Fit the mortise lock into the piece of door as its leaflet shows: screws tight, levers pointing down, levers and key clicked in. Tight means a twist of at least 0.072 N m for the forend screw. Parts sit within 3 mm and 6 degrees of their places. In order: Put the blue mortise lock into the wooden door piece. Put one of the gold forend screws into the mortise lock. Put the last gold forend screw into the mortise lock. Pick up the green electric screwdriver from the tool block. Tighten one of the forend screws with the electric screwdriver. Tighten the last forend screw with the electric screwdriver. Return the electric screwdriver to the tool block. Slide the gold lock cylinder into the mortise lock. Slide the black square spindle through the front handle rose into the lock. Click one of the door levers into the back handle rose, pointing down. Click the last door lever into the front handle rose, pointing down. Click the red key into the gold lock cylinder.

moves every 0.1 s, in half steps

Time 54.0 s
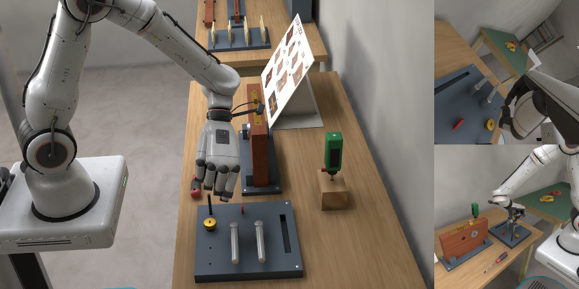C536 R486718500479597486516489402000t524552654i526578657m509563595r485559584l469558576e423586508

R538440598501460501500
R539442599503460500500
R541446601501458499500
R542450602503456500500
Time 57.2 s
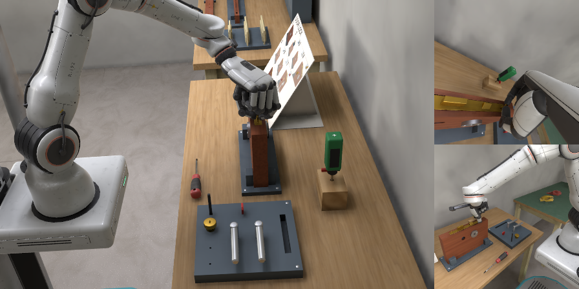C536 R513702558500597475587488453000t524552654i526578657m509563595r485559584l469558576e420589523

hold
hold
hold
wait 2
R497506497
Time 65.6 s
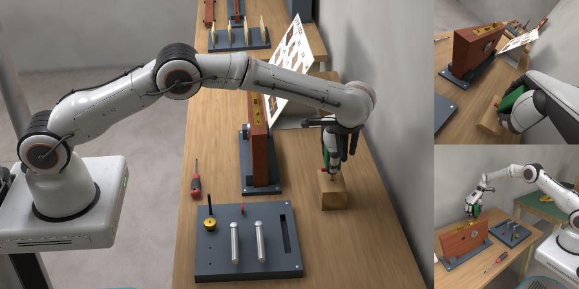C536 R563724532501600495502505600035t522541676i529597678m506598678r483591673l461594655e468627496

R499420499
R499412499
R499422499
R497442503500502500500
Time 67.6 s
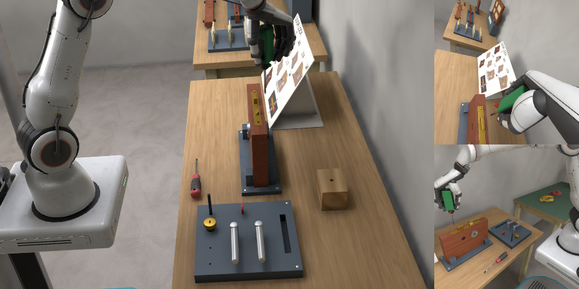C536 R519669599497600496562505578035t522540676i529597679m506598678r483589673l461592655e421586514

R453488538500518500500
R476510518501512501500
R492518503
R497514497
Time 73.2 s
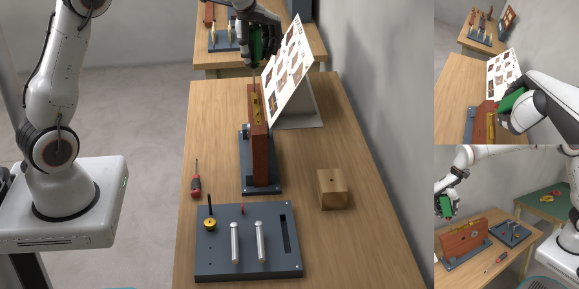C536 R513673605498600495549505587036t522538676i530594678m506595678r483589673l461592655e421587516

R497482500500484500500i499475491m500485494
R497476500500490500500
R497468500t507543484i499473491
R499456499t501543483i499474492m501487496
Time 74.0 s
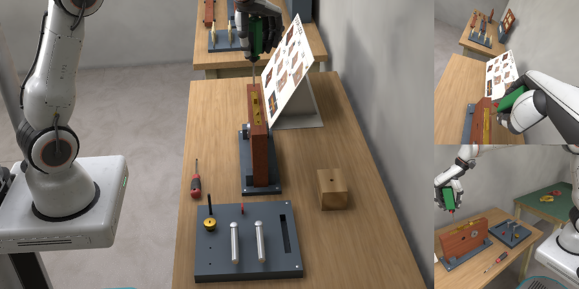C536 R513665599498600496549505587035t524540676i529597679m506596679r483589673l461592655e418584512

R496486385501522499500
R496494377501522499500
R496504383500520500500t503542484i500472491m500485494
R496512388499520501500
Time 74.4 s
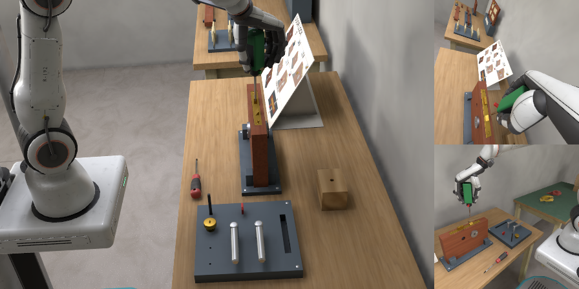C536 R513664571499600498564502576035t524540676i530597679m506596679r483589673l461592655e406579500

R495516409497518500500
R496520445497512500500
R497522472497506500500
R500520489
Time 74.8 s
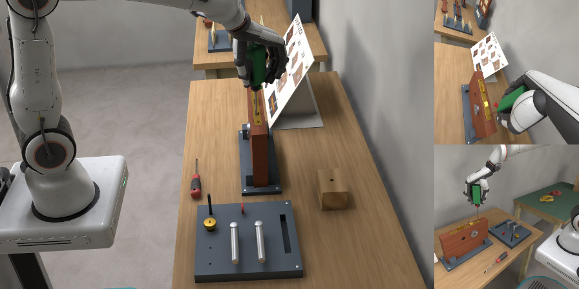C536 R512669560499600498571502571035t524540676i530597679m506596679r483589673l461592655e401577496

R499512496
Rt504542484
hold
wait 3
R499498499
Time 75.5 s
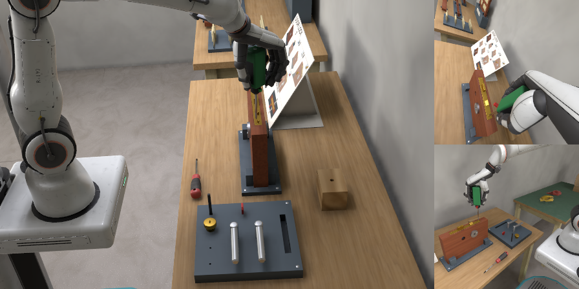C536 R512670560499600497570503571035t524540676i530597679m506596679r483589673l461592655e402578497

R503504497500502500500t505542484
R506508497
R503510497
R500510497
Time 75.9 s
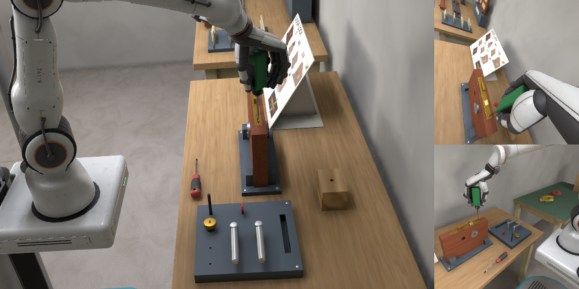C536 R514672561498600497571503570035t525540676i530597679m506596679r483589673l461592655e403578497

R497512497
hold
R497512497
hold
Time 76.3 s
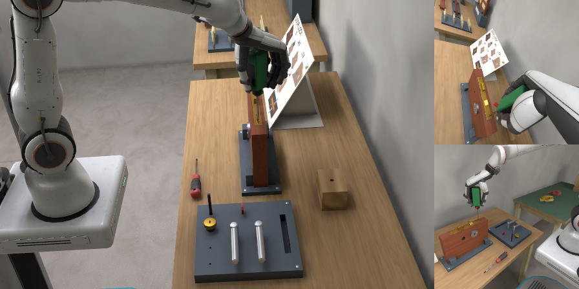C536 R514672560499600497571503570035t525540676i530597679m506596679r483589673l461592655e403578497

hold
hold
R497512497500502500500
hold
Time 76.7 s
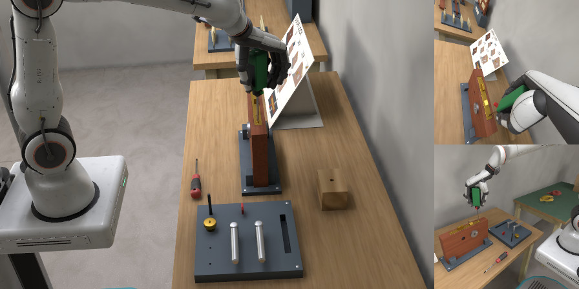C536 R514672560499600498571503570035t525540676i530597679m506596679r483589673l461592655e403578497

hold
R497510497
hold
hold
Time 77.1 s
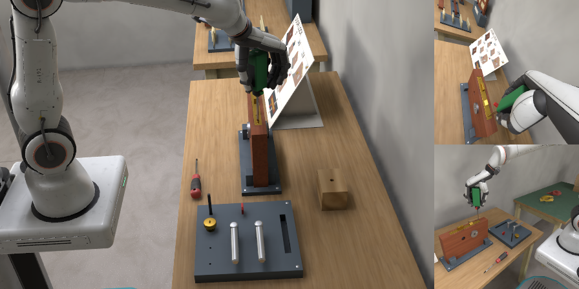C536 R514673560499600497572503570035t525540676i530597679m506596679r483589673l461592655e403578497

hold
R496512499t505541484i498472491m500485493
hold
hold
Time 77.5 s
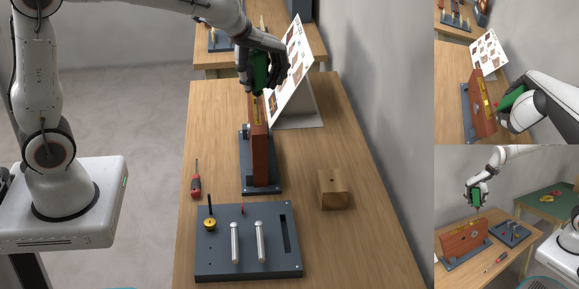C536 R513673561499600498572503570034t527540676i529597679m505595678r483589673l461592655e403578497

hold
R499510496500502500500
hold
R497510497
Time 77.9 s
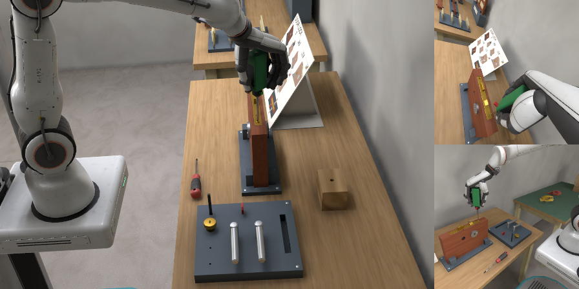C536 R514673560499600498572503569034t527540676i529597679m505595678r483589673l461592655e403578497

R497512497
hold
hold
hold
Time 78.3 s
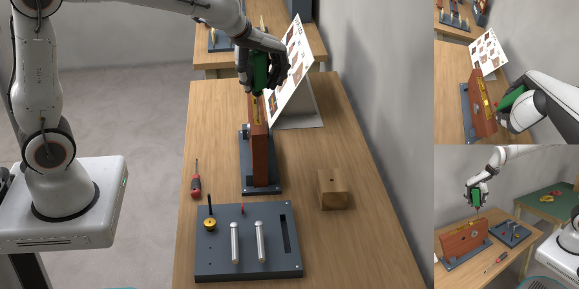C536 R514673560499600498572502569034t527540676i529597679m505595678r483589673l461592655e403578497

Rt502541485
hold
R497512497
hold
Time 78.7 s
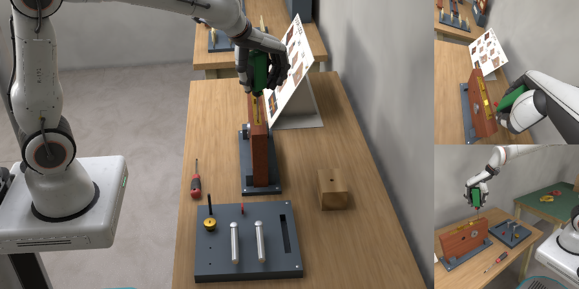C536 R514673560499600498572502569034t527540676i529597679m505595678r483589673l461592655e403578497

R497512497500502500500
hold
hold
hold
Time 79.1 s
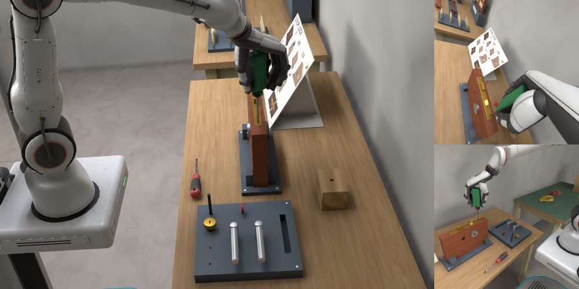C536 R513673560499600498573502568035t526540676i529597679m505595678r483589673l461592655e403578497

hold
hold
R497512497
hold
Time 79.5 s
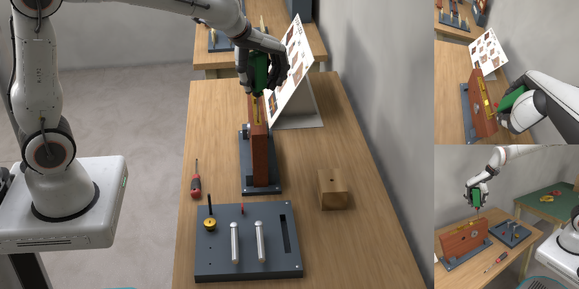C536 R513673561499600498572502569035t523540676i529596679m505596678r483589673l461592655e403578497

R500498497500500500500
R501498499
Rt511542484i499474492m501482494
Rt515544483i499477492
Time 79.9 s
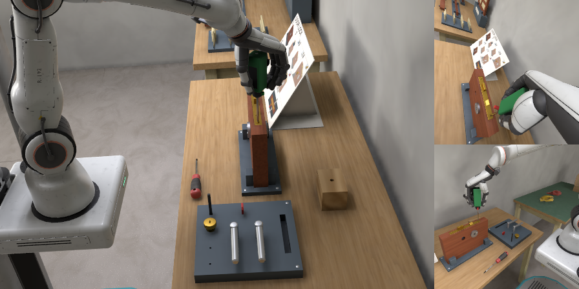C536 R513673561498600498571503570036t516538676i530593678m506598678r483589673l461592655e403578497

hold
Rt517544483m499482493
R500498497500492500500
R500496497500478500500t518544483
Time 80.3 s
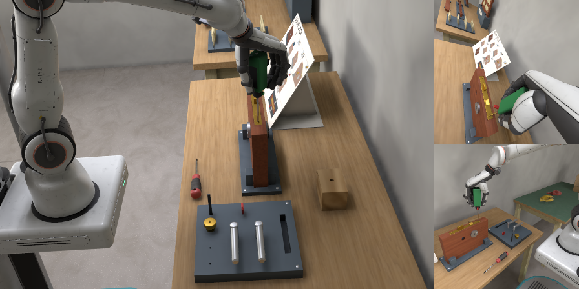C536 R513673560498600497567503575036t519539676i530594678m506598678r483589673l461592655e404578497

R501494499501472499500
R500492500501470499500
R499488501501474499500i498474492m500484494
R499484501501480499500
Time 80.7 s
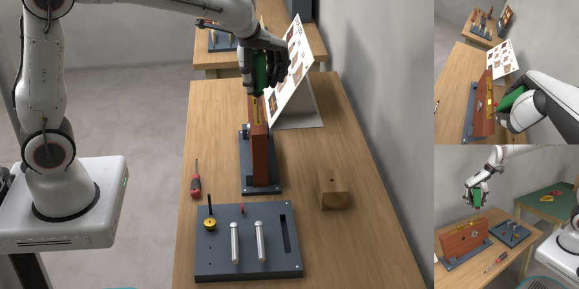C536 R514673560499600497548503587035t528539676i529596679m505594678r483589673l461592655e408579498

R499480501501488499500
R499472499501494499500t506542484i500472491m501487495
R499462499t498542483i500472491m501488496
R500456497
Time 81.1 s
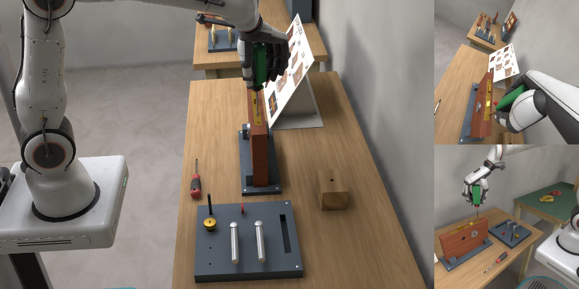C536 R514668561501600497544502590034t530540676i529597679m505594678r483589673l461592655e409579498

R514486492500496503500
R540504483499488501500
R567520471500482500500
R585532461501480499500
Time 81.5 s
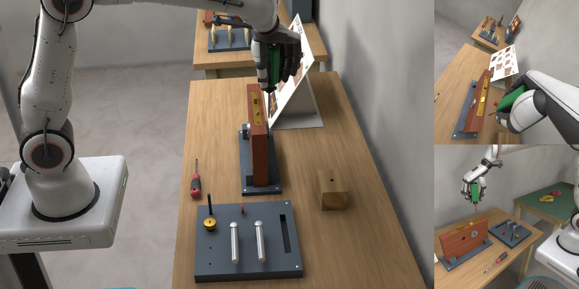C536 R524670557500600497535503594034t527541676i529598679m505595679r483589673l461592655e418582499

R592544454501482499500
R592550451501482499500
R588554449501482499500
R585558447501482499500t502541483m501486494
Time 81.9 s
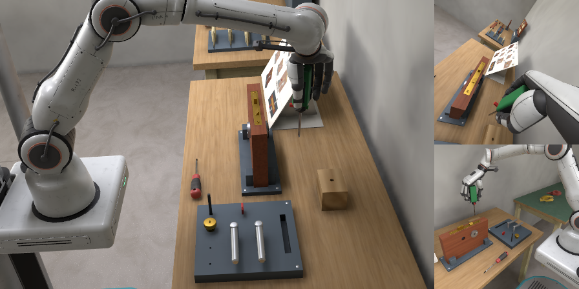C536 R545682546501600498521502598034t527541676i529597679m505596679r483589673l461592655e440594499

R578564445500482497500
R574568444500482497500
R565568447500482497500
R553564454500482497500
